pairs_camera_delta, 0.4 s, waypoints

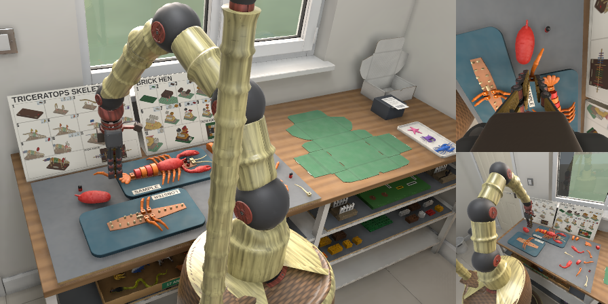R -376 63 1439, -10 82 56, -33 -56 76, 12. Base. Camera 1000, 9 -82 -56

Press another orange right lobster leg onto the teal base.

position x=+38 y=+29 z=-37 rotation rx=-3.1 ry=+27.1 rz=+17.9 grip=-12 | base forward=+0 left=+0 turn_left=+0.0
